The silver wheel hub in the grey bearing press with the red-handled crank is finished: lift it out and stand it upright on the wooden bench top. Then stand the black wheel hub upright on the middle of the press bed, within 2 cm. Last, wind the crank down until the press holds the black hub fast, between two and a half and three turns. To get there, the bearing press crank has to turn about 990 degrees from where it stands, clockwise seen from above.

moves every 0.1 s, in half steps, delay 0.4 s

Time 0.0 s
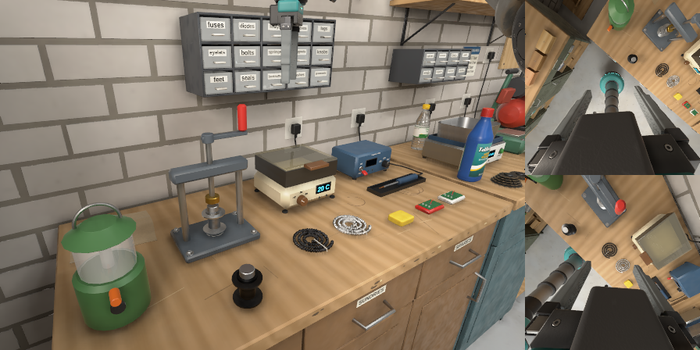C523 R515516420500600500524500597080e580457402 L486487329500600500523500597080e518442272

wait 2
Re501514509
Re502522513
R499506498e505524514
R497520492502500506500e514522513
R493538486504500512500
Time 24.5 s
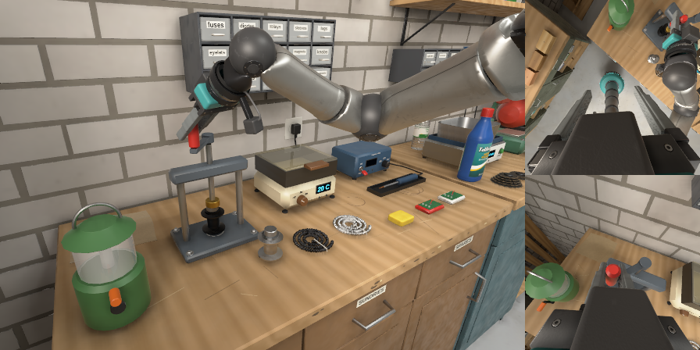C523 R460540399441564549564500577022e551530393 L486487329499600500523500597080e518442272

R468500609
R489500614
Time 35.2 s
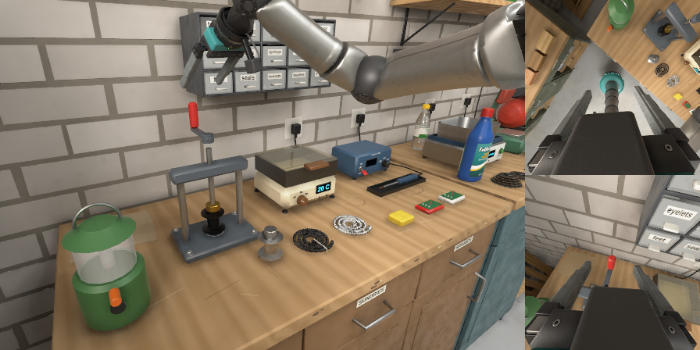C523 R466518428448564557574500567080e554515402 L486487329500600500523500597080e518442272

hold
hold
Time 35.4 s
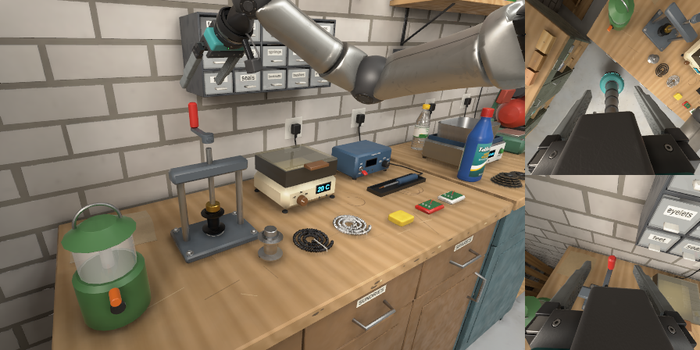C523 R466518428448564557574500567080e554515402 L486487329500600500523500597080e518442272

hold
hold
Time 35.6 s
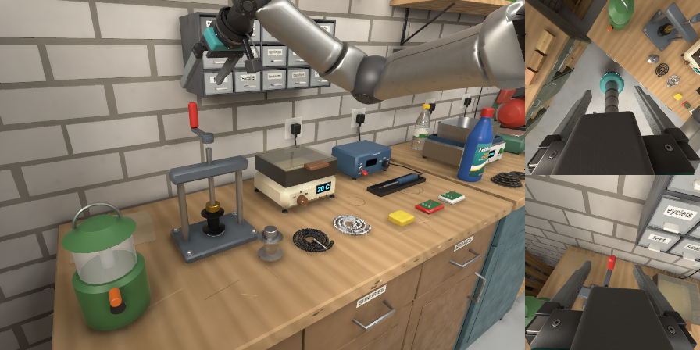C523 R466518428448564557574500567080e554515402 L486487329500600500523500597080e518442272

done
